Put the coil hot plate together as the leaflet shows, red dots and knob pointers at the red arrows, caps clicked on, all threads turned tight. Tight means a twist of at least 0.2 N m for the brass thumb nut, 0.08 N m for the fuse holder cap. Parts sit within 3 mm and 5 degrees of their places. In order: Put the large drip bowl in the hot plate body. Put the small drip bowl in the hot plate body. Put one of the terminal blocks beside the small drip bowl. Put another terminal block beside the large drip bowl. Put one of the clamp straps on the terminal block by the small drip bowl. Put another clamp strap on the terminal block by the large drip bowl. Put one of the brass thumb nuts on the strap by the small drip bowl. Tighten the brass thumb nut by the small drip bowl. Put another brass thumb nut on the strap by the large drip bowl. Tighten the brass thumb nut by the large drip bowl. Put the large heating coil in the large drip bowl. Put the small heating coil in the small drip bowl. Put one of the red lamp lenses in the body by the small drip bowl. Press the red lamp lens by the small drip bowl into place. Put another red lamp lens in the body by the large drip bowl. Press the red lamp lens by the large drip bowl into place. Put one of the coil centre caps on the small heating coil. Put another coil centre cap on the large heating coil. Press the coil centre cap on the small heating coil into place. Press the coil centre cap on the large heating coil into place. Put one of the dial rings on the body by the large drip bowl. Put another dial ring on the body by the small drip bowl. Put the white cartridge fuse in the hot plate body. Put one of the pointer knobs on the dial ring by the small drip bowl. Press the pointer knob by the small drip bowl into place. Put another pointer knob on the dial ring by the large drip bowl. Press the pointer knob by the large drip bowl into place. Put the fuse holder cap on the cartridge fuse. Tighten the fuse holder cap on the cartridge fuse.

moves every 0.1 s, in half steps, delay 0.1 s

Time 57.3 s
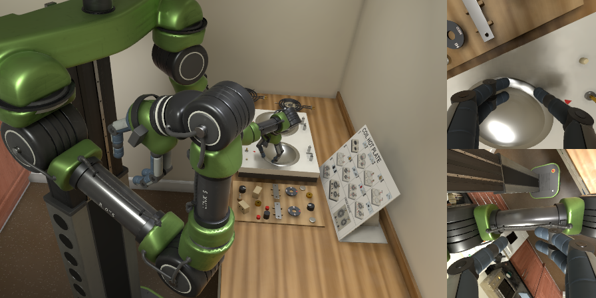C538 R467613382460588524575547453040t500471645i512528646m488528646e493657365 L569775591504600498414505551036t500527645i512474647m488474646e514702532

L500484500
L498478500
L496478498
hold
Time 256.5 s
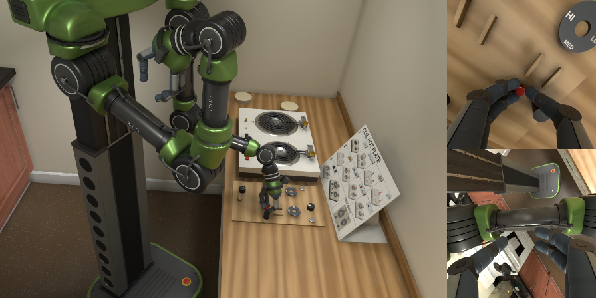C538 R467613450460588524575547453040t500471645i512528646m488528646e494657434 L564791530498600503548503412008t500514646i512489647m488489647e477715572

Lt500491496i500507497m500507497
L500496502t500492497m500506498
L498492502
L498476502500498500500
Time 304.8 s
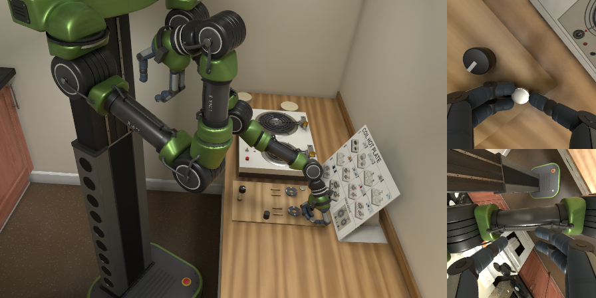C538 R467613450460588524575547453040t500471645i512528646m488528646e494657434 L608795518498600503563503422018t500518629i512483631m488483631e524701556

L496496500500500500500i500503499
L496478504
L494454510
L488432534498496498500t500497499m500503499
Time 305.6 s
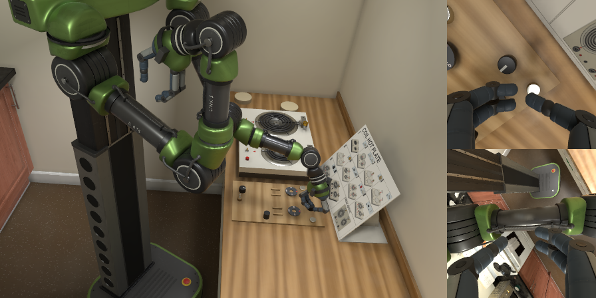C538 R467613450460588524575547453040t500471645i512528646m488528646e494657434 L605783529499600502567502425010t500513627i512487629m488487629e510709564

Lt500497502i500504501m500504501
Lt500496501i500505501m500505500
Lt500495500i500505500m500505500
L498500500t500495500i500505500m500505500
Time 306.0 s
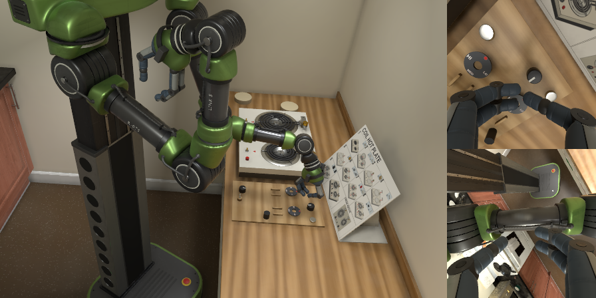C538 R467613450460588524575547453040t500471645i512528646m488528646e494657434 L603780537499600501569501428000t500509630i512492631m488491631e507710566

Lt500498499i500501499m500501499
Lt500496497i500503498m500503498
L498498496
L504498482500504500500t500504500i500496500m500496500
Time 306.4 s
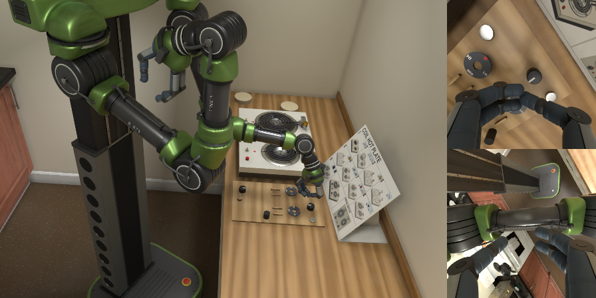C538 R467613450460588524575547453040t500471645i512528646m488528646e494657434 L603780537499600501569501428000t500506629i512495630m488494630e507710566

L510498462500506500500t500514501i500487501m500487501
L517498434502510502500t500518501i500482501m500483501
L523502414502512502500t500514501
L523514412502512502500
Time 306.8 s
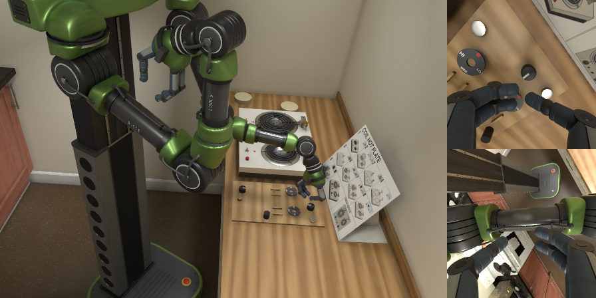C538 R467613450460588524575547453040t500471645i512528646m488528646e494657434 L605780531499600502567502426021t500519629i512482631m488482631e512708563

L519526424
L512532450500506500500
L504530472
L500520490
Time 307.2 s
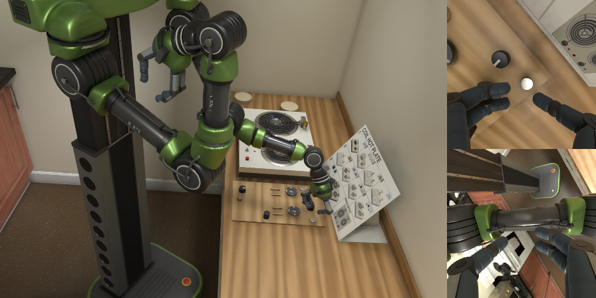C538 R467613450460588524575547453040t500471645i512528646m488528646e494657434 L608784519498600503563504422030t500524630i512477631m488477631e519704558

hold
hold
hold
hold
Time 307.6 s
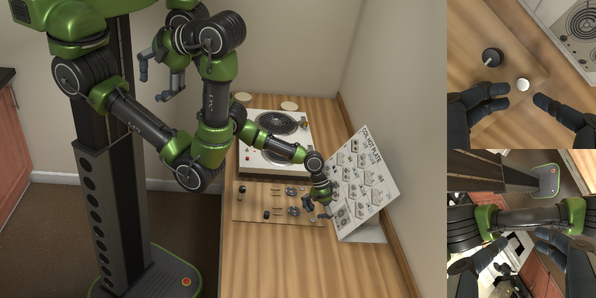C538 R467613450460588524575547453040t500471645i512528646m488528646e494657434 L608786518498600502563503422030t500524630i512477631m488477631e520704557

L498512500
L500526498
L498538498
L498540498
L498536500
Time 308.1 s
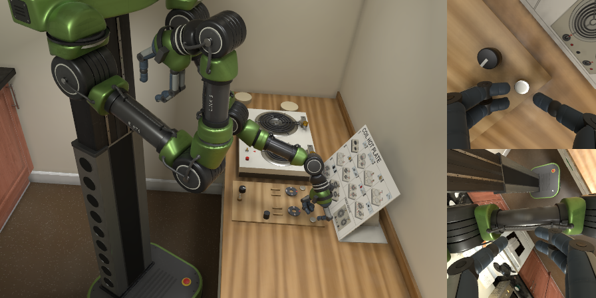C538 R467613450460588524575547453040t500471645i512528646m488528646e494657434 L608790518498600502563503422030t500524630i512477631m488477631e521703557

L498526500
L498516500
L496510500
hold
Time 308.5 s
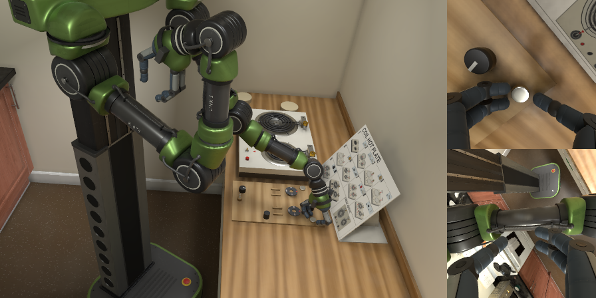C538 R467613450460588524575547453040t500471645i512528646m488528646e494657434 L608795518498600502563503422030t500524630i512477631m488477631e524701556

hold
hold
hold
Lt500496500i500505500m500505500
hold
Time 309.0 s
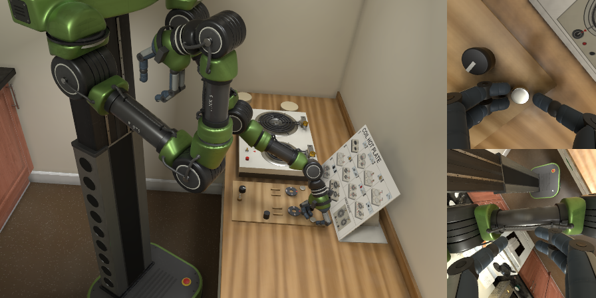C538 R467613450460588524575547453040t500471645i512528646m488528646e494657434 L608795518498600502563503422029t500523629i512477631m488477631e524701556

L496500502t500496500i500505500m500505500
Lt500496501i500505500m500505500
Lt500496501i500505500m500505500
Lt500501501i500501500m500502500
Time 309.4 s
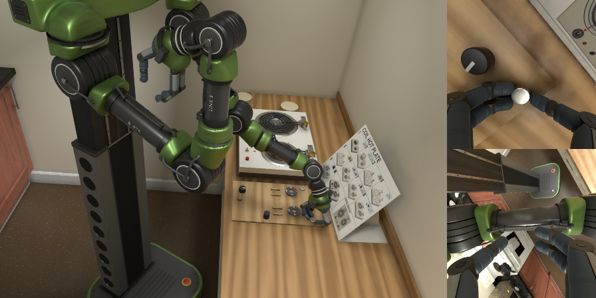C538 R467613450460588524575547453040t500471645i512528646m488528646e494657434 L608795518498600502563503422020t500519629i512482631m488483631e524701556

Lt500499499i500502499m500501499
Lt500497498i500503498m500502498
Li500502498
Lt500496498i500503498
Li500503499
hold
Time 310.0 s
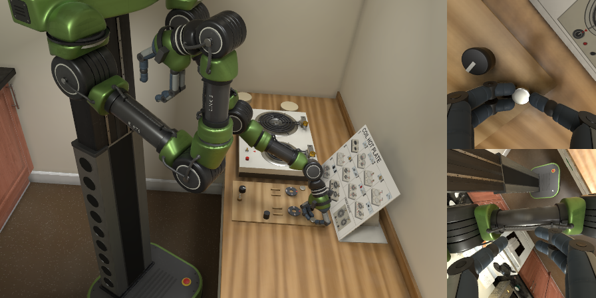C538 R467613450460588524575547453040t500471645i512528646m488528646e494657434 L608796518498600502563503422017t500518628i512484631m488484630e524701556

L498500502t500497499
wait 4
L498498500
hold
L498496500
L496494502
hold
L498492502
L498492500
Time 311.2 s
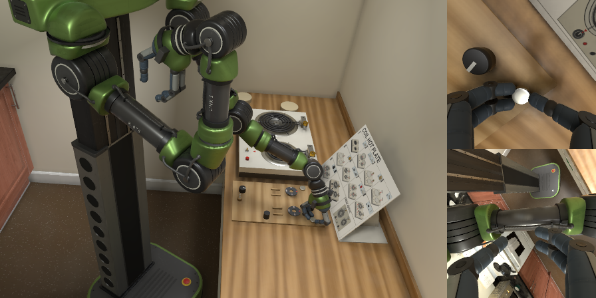C538 R467613450460588524575547453040t500471645i512528646m488528646e494657434 L608795518498600502563503422017t500517628i512484631m488484630e524701556

L498490500502500500500t500498500m500502500
L498490500
Lt500499500m500502499
L498494500t500498499m500502499
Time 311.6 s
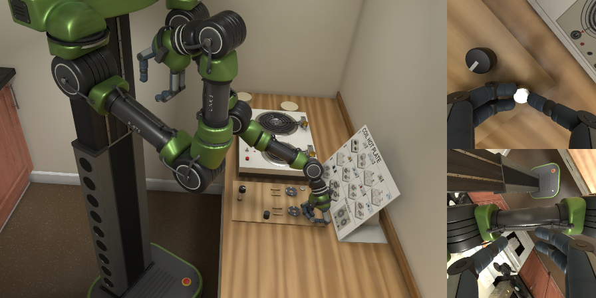C538 R467613450460588524575547453040t500471645i512528646m488528646e494657434 L608794518498600503563504422014t500516629i512486630m488485630e524701556

hold
hold
hold
L496476504
L494456512498498500500
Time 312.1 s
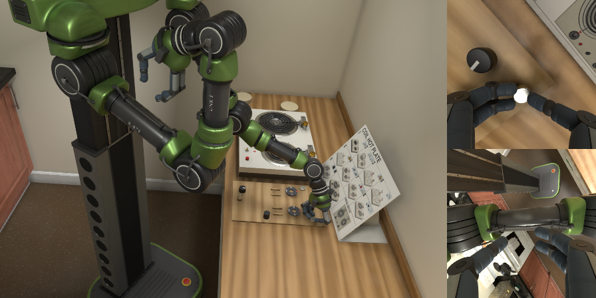C538 R467613450460588524575547453040t500471645i512528646m488528646e494657434 L608794518498600503563504422014t500516629i512486630m488485630e523702556

L486434542498494500500
L475424578498490500500
L463428618498484498500
L455440646496480498500t500497499i500502500
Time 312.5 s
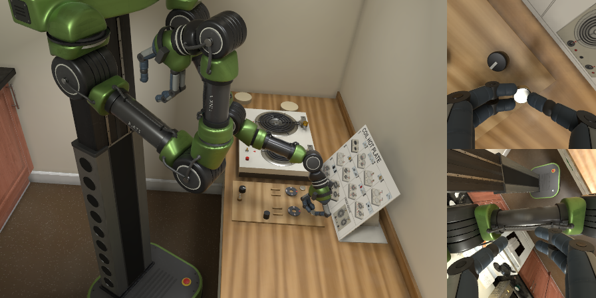C538 R467613450460588524575547453040t500471645i512528646m488528646e494657434 L606784525498600502565503424014t500516628i512486630m488485630e513707562

L449454662496476498500m500503499
L448464668496476498500i500502499
L448472670496474498500t500496498
L448474670496474496500
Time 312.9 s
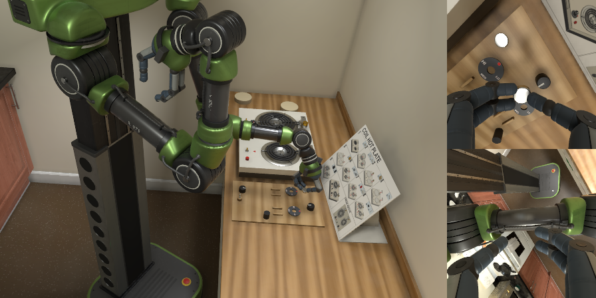C538 R467613450460588524575547453040t500471645i512528646m488528646e494657434 L600777546499600500573500432014t500516629i512486631m488485630e502712569

L448474670496472496500
L448474670496470496500
L450474668496468496500
L449476662498466498500
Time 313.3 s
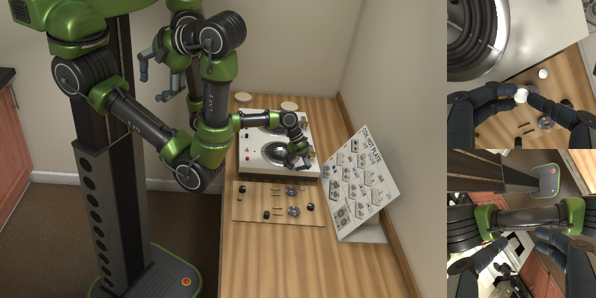C538 R467613450460588524575547453040t500471645i512528646m488528646e494657434 L592773573502600496582497443014t500516629i512486630m488485630e491714574

L455484646498468498500
L461492624500472498500
L471506590500480500500
L481514558502486500500
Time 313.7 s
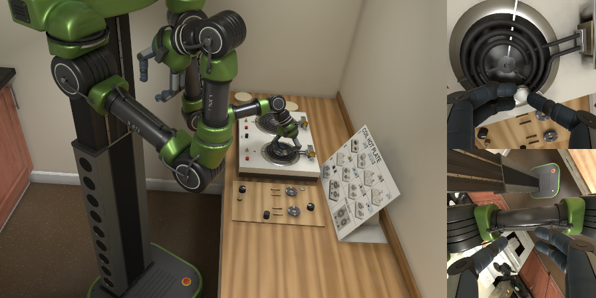C538 R467613450460588524575547453040t500471645i512528646m488528646e494657434 L584770599504600495592494460014t500516629i512486630m488485630e486714576

L490514530
hold
hold
hold
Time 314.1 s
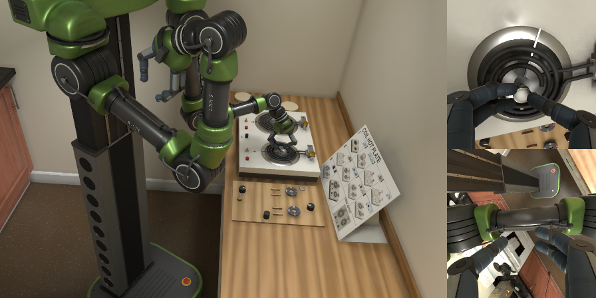C538 R467613450460588524575547453040t500471645i512528646m488528646e494657434 L583773605504600496593494464014t500516629i512486630m488485630e486714576

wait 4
L496500498
hold
hold
hold
L500504502502500498500
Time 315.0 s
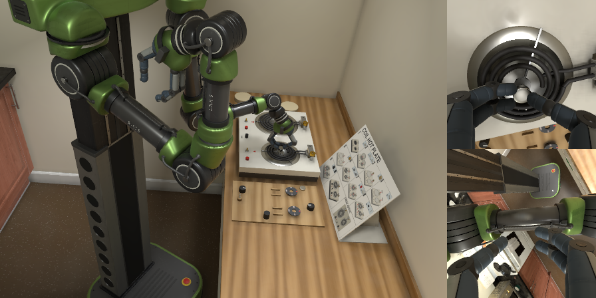C538 R467613450460588524575547453040t500471645i512528646m488528646e494657434 L583773605504600496593494464014t500516629i512486630m488485630e486714576

L502508502504500498500
L502512502
L500512502
L500510502
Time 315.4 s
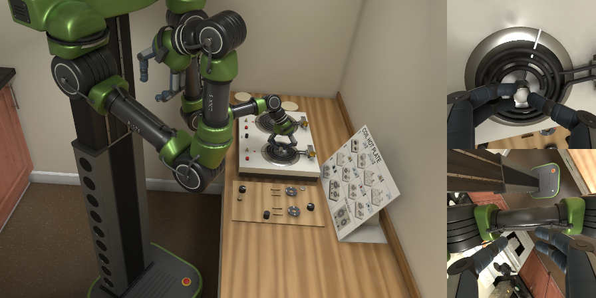C538 R467613450460588524575547453040t500471645i512528646m488528646e494657434 L583775605505600498593494464014t500516629i512486630m488485630e486714576

L498508502
L498506500
hold
L498502500
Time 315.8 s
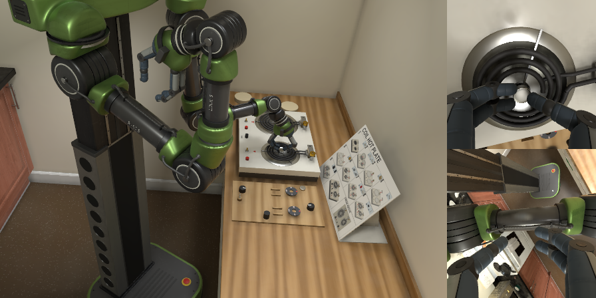C538 R467613450460588524575547453040t500471645i512528646m488528646e494657434 L584776605505600498593494464014t500516629i512486630m488485630e486714576

L498502500
hold
hold
hold
Lt500497498i500501500m500503499
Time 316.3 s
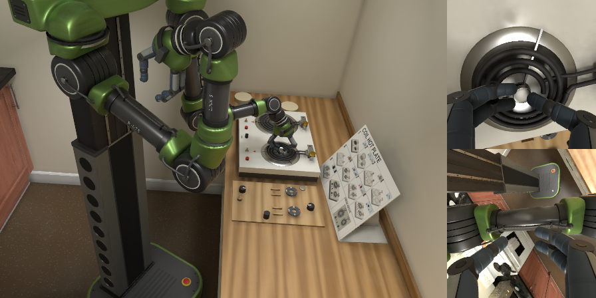C538 R467613450460588524575547453040t500471645i512528646m488528646e494657434 L584776605505600498593494464014t500516629i512486630m488485630e486714576

Lt500499500m500501500
Lt500501500i500499500m500499500
Lt500503500i500498500m500498500
Lt500504500i500496500m500496500
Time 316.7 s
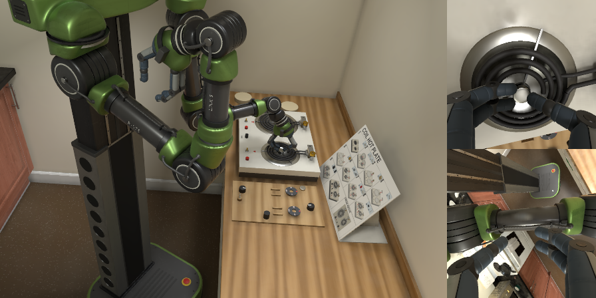C538 R467613450460588524575547453040t500471645i512528646m488528646e494657434 L584776605505600498593494464014t500516629i512485631m488485631e486714576

Lt500505500i500494500m500495500
hold
Lt500502501
hold
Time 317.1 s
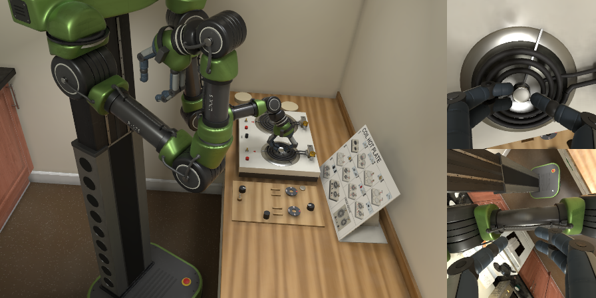C538 R467613450460588524575547453040t500471645i512528646m488528646e494657434 L584776605505600498593494464024t500521629i512480631m488480631e486714576

L496494500
L498488498
L504474486502502500500
L516464466502504500500
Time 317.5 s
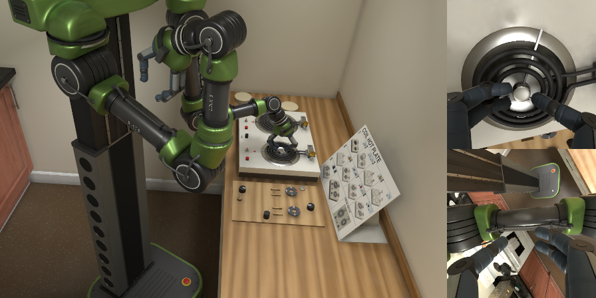C538 R467613450460588524575547453040t500471645i512528646m488528646e494657434 L584776605505600498593494464026t500522630i512479631m488479631e486714576

L533468430502506504500
L553480396502504506500
L567496367502502508500
L573506355502498508500
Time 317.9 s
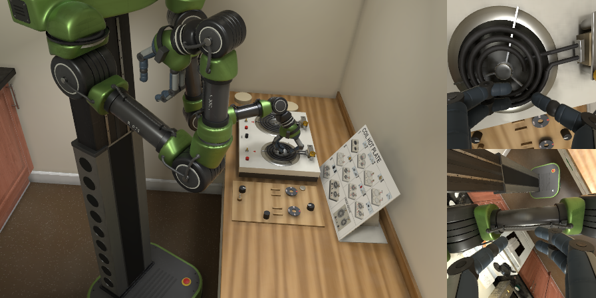C538 R467613450460588524575547453040t500471645i512528646m488528646e494657434 L589772594503600499592497462026t500522630i512479631m488479631e488714575

L573522353502496508500
L567536363502496506500
L553554390502498504500
L537564420
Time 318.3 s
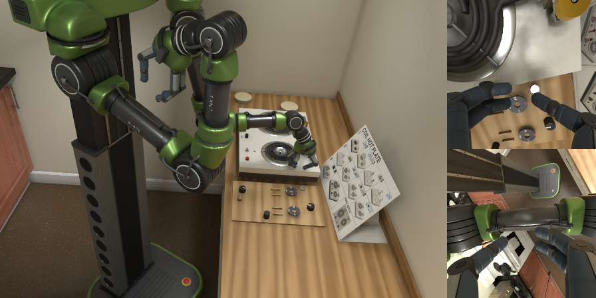C538 R468613450460588524575547453040t500471645i512528646m488528646e494657434 L602777569498600501593503464026t500522630i512479631m488479631e501712573

L522562450500500502500
L510552474
L504532490
hold
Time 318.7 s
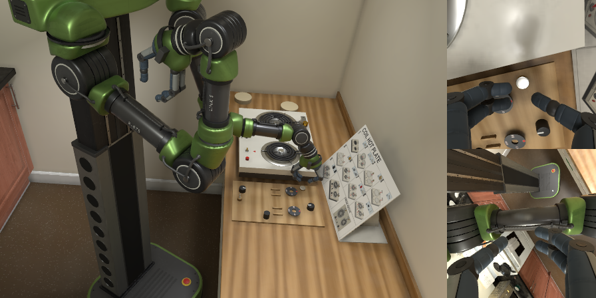C538 R467613450460588524575547453040t500471645i512528646m488528646e494657434 L605786563496600501593504464026t500522630i512479631m488479631e506711571

hold
hold
hold
L496512500t500502500i500498500m500498500
L498526500500498498500
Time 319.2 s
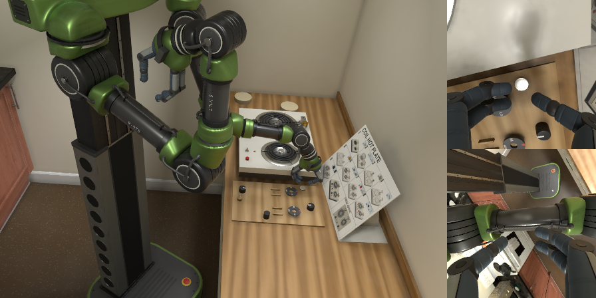C538 R467613450460588524575547453040t500471645i512528646m488528646e494657434 L605787563497600501593503464026t500522630i512479631m488479631e506710571

L498538500t500502500m500498500
L498540500
L498534500
L496528500500500500500
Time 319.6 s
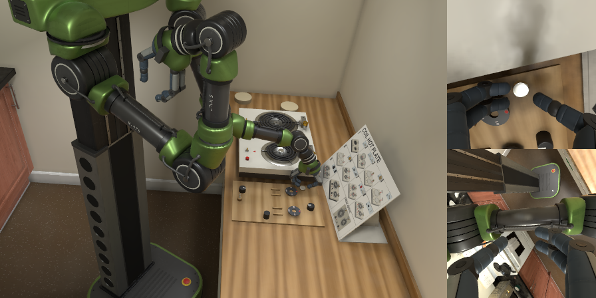C538 R467613450460588524575547453040t500471645i512528646m488528646e494657434 L605792563497600501593503464030t500524630i512477631m488477631e507710571

L498518500
hold
hold
hold
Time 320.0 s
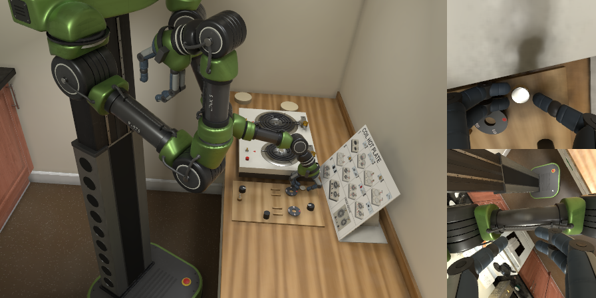C538 R467613450460588524575547453040t500471645i512528646m488528646e494657434 L605795563497600501593503464029t500523629i512477631m488477631e509710571

hold
Lt500496501i500504500m500505500
Li500505500
Lt500495500i500505500m500505500
Lt500495500i500505500m500505500
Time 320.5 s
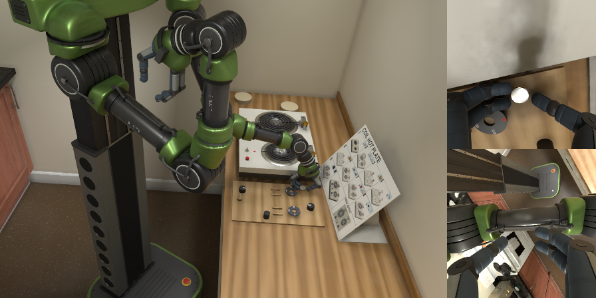C538 R467613450460588524575547453040t500471645i512528646m488528646e494657434 L606795563497600501593503464024t500521630i512480631m488480631e509710571

Lt500495500i500505500m500505500
Lt500501500i500500499m500505500
Lt500499499i500501499m500501499
Lt500496498i500503498m500502498
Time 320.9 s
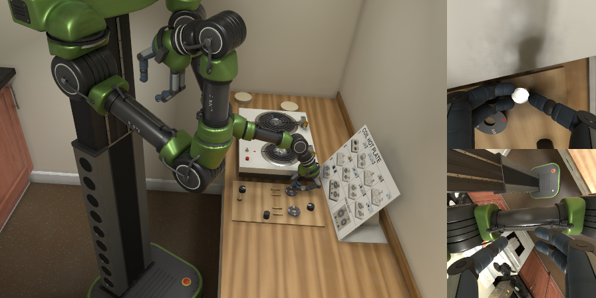C538 R467613450460588524575547453040t500471645i512528646m488528646e494657434 L605795563497600501593503464018t500518630i512483631m488485631e509710571

Li500503499m500501498
hold
Lm500502499
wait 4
L496498500
hold
L496496500
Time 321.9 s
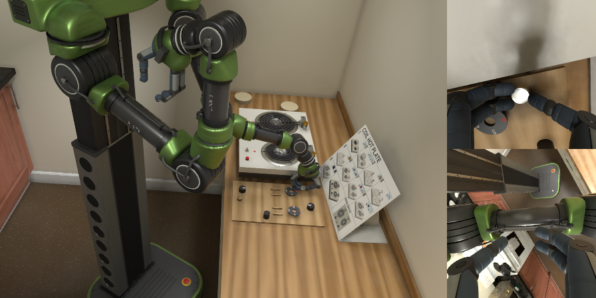C538 R467613450460588524575547453040t500471645i512528646m488528646e494657434 L605795563497600501593503464017t500517629i512483631m488484630e509710571

L498494500
hold
L498492502
L498492502
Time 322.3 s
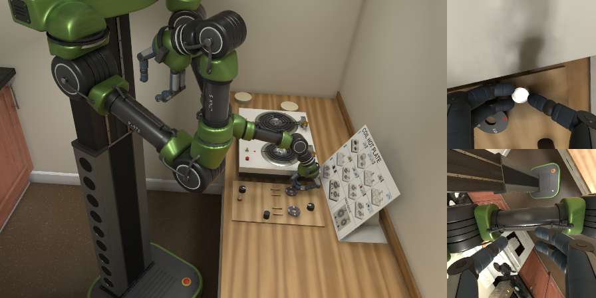C538 R467613450460588524575547453040t500471645i512528646m488528646e494657434 L605795563497600501593503464016t500516629i512483631m488484630e508710571

L498490500i500504499m500503499
L498490500t500498499i500503499
Lt500497499i500503499m500503499
hold
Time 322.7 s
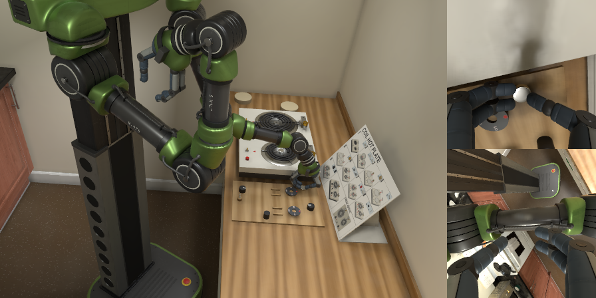C538 R467613450460588524575547453040t500471645i512528646m488528646e494657434 L605794563497600501593503464014t500515629i512485630m488485630e508710571

hold
hold
L496476502
L496450506500498500500
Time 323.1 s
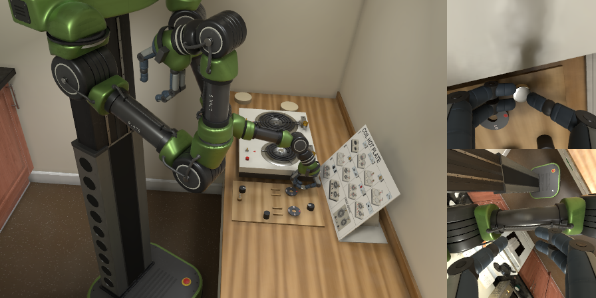C538 R467613450460588524575547453040t500471645i512528646m488528646e494657434 L605793563497600501593503464014t500515629i512485630m488485630e508710571

L492414526500494500500
L486392552500490498500
L479388590500482498500
L471402626498474498500
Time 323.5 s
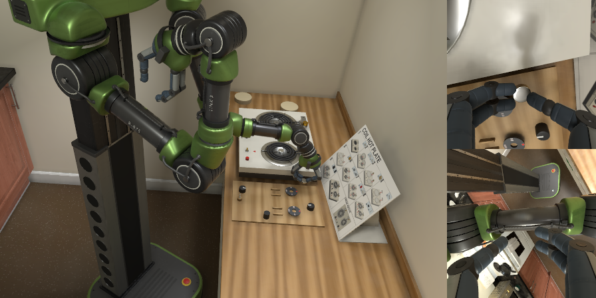C538 R467613450460588524575547453040t500471645i512528646m488528646e494657434 L604781568498600501595502467014t500515629i512485630m488485630e502712573

L467424654498468498500
L464448668500464496500
L462468676500464496500
L462484678500462496500
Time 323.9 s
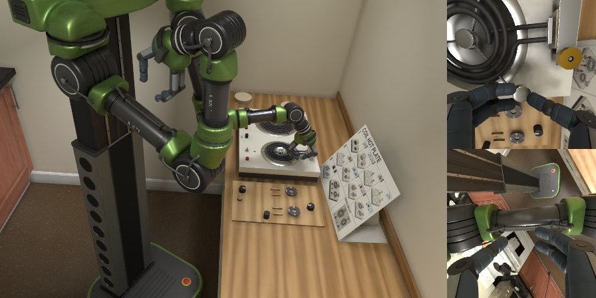C538 R467613450460588524575547453040t500471645i512528646m488528646e494657434 L600769591500600499599500484014t500515629i512485630m488486630e497713577

L462492680500462496500
L462496680502462496500
L460498682502464496500
L460498680502466494500
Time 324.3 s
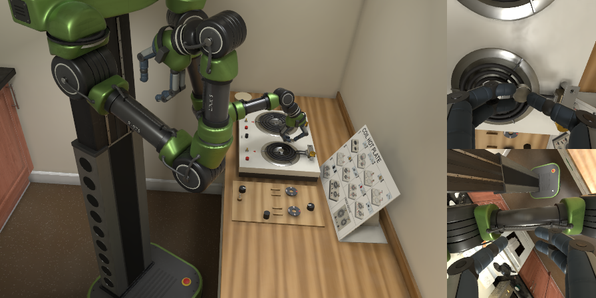C538 R467613450460588524575547453040t500471645i512528646m488528646e494657434 L594768620502600499600498505014t500515629i512485630m488486630e498712582

L462498680502466494500
L462500672502468496500
L465504656502472498500
L469512632502476498500
